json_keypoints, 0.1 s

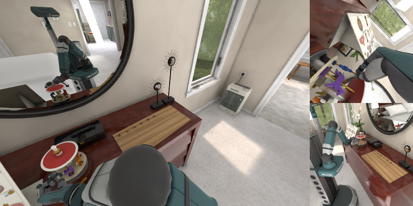R 217 602 148, 75 66 -2, -66 75 3, 0, tips 14 39 125, 18 50 125, 6 43 74. Base. Camera 27 174 675, 80 0 -60, 0 -100 0
{"arm": {"points": [127.2, 522.7, 150.5, 223.7, 594.6, 147.3, 210.5, 609.5, 147.9], "thumb": [13.7, 38.9, 124.8], "index": [17.9, 50.2, 125.3], "middle": [6.3, 43.4, 74.0]}, "base": [0.0, 0.0, 0.000]}

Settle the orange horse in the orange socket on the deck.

{"arm": {"points": [132.0, 526.5, 150.4, 228.8, 598.1, 147.2, 215.6, 613.1, 147.8], "thumb": [14.5, 42.1, 124.2], "index": [17.6, 52.9, 125.1], "middle": [6.3, 43.4, 74.1]}}
